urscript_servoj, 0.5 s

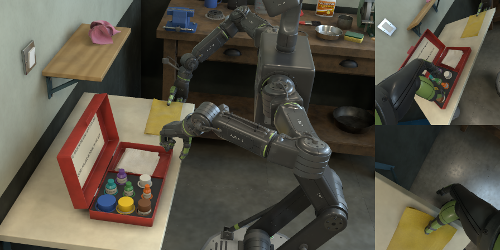R joints 85 71 -123 98 -92 34 -57, 444 -335 806, 26 75 -60, 8 -64 -77, 96, tips 16 -12 123, 23 101 126, 6 106 126, -10 40 66, -21 39 59. L joints 82 105 -74 130 108 -54 -17, 339 337 1054, 8 -6 -100, -78 62 -10, 39, tips 15 -20 125, 23 -74 125, 6 -74 125, -10 -40 66, -22 -40 59. Torso joints 439. Base. Camera 210 1626 1965, 6 -84 -53, -99 -10 5
servoj([1.4886, 1.2375, -2.1447, 1.7089, -1.5980, 0.5948, -0.9944]) # right
rq_move(0) # right
set_thumb([0.016, -0.012, 0.123]) # right
set_index([0.023, 0.101, 0.126]) # right
set_middle([0.006, 0.106, 0.126]) # right
set_ring([-0.010, 0.040, 0.066]) # right
set_little([-0.021, 0.039, 0.059]) # right
servoj([1.4240, 1.8300, -1.2878, 2.2603, 1.8786, -0.9353, -0.2888]) # left
rq_move(150) # left
set_thumb([0.015, -0.020, 0.125]) # left
set_index([0.023, -0.074, 0.125]) # left
set_middle([0.006, -0.074, 0.125]) # left
set_ring([-0.010, -0.040, 0.066]) # left
set_little([-0.022, -0.040, 0.059]) # left
set_torso([0.439])
set_base([0.000, 0.000, 0.0000])

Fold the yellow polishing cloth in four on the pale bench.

servoj([1.4465, 1.2515, -2.1148, 1.6488, -1.4289, 0.5781, -1.1717]) # right
rq_move(28) # right
set_thumb([0.014, -0.007, 0.124]) # right
set_index([0.024, 0.105, 0.124]) # right
servoj([1.4241, 1.8295, -1.2875, 2.2601, 1.8781, -0.9357, -0.2880]) # left
set_index([0.023, -0.073, 0.125]) # left
set_little([-0.021, -0.040, 0.058]) # left
set_base([0.000, 0.000, 0.0002])
